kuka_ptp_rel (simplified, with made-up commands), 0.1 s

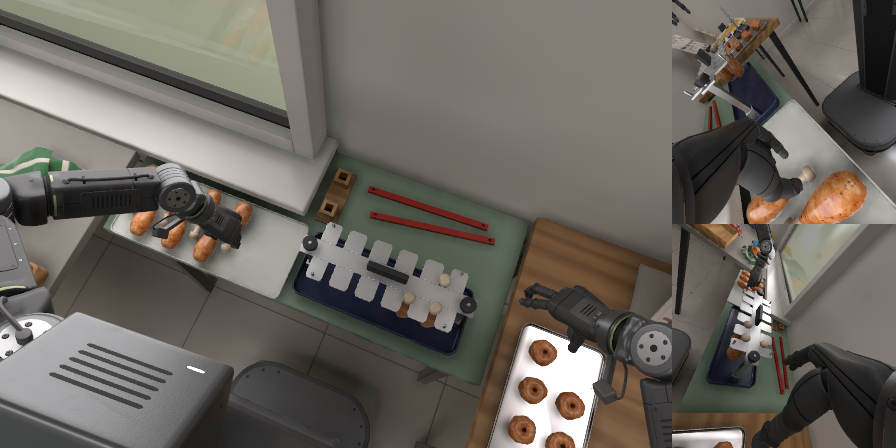R joints 105 93 -114 108 117 -57 -55, 410 -377 1033, 0 0 -100, 50 86 0, 81, tips 13 -11 103, 20 88 105, 5 90 105, -9 34 55, -18 33 50. L joints 57 63 -95 104 90 -44 -57, 384 237 827, 0 18 -98, 0 98 18, 18, tips 13 -18 105, 13 -61 106, 5 -37 62, -9 -33 56, -18 -33 50. Torso joints 801. Base. Camera 159 -131 1839, 32 15 -93, 38 -92 -2

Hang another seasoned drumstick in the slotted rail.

L: PTP_REL {A1 -1.05, A2 -0.97, A3 -0.11, A4 -1.67, A5 0.08, A6 0.92, A7 -0.94}
L: GRIP(17.8)
